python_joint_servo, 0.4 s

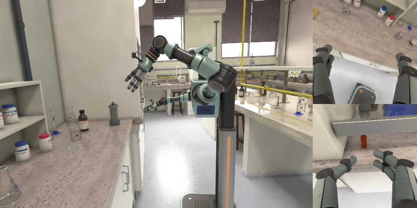R joints -5 67 82 110 -23 43, 607 -566 37, 90 15 -41, 16 -99 0, 34, tips 0 -26 145, 12 25 146, -12 25 146. L joints 36 114 108 -76 79 -46, 443 495 421, 67 12 -73, 39 -89 21, 126, tips 0 75 145, 12 -74 147, -12 -74 147. Torso joints 673. Base. Camera 184 1389 493, 15 -97 -19, -99 -14 -4
right.servo_j([-0.080, 1.174, 1.432, 1.928, -0.402, 0.749])
right.gripper.move(0.034)
right.move_thumb(0.000, -0.026, 0.145)
right.move_index(0.012, 0.025, 0.146)
right.move_middle(-0.012, 0.025, 0.146)
left.servo_j([0.631, 1.983, 1.890, -1.328, 1.376, -0.797])
left.gripper.move(0.126)
left.move_thumb(0.000, 0.075, 0.145)
left.move_index(0.012, -0.074, 0.147)
left.move_middle(-0.012, -0.074, 0.147)
torso.move(0.673)
base.move(0.000, 0.000, 0.000)

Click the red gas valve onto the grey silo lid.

right.servo_j([0.072, 1.038, 1.289, 2.017, -0.530, 0.499])
left.servo_j([0.628, 1.985, 1.889, -1.326, 1.373, -0.797])
